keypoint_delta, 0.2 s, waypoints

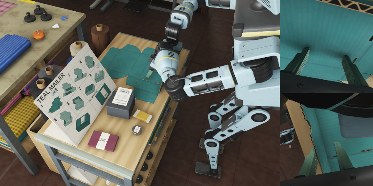R 181 1007 1160, 0 100 -1, -94 1 35, 35. L 62 1048 1098, -33 94 13, -37 0 -93, 70. Base. Camera 1895, 0 75 66, 100 0 0

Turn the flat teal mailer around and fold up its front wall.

R505503499467501512529500489 L501505499500501496507502503 B500499500
